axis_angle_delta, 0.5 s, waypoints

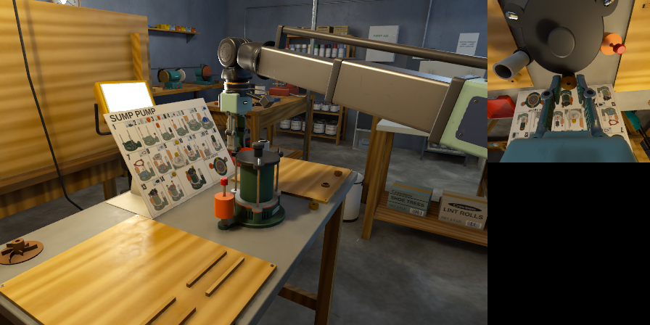R 807 -200 184, 0 0 -100, 5 100 0, 26. Base. Camera 372 487 406, 49 -81 -32, -86 -52 2

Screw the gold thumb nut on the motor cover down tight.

position: 0.1 0.1 0.0; rotation: 0.00 0.00 1.00 11.5; gripper: 3.7
